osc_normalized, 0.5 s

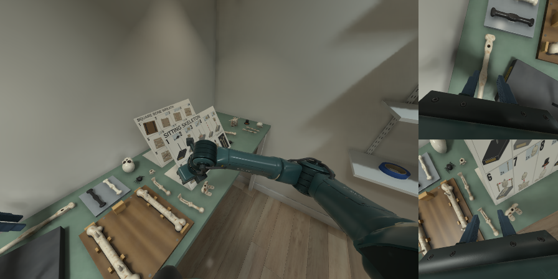R 492 -41 154, 45 20 -87, 41 -91 1, 41. L 505 543 80, 28 -32 -91, -75 -66 0, 40. Base. Camera 116 -22 570, 81 -21 -55, -25 -97 0

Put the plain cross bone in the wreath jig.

[0.000, 0.000, 0.000, 0.000, 0.000, 0.000, 0.26, 0.015, 0.041, -0.001, -0.010, 0.003, 0.050, 0.28, 0.000, 0.000, 0.000]
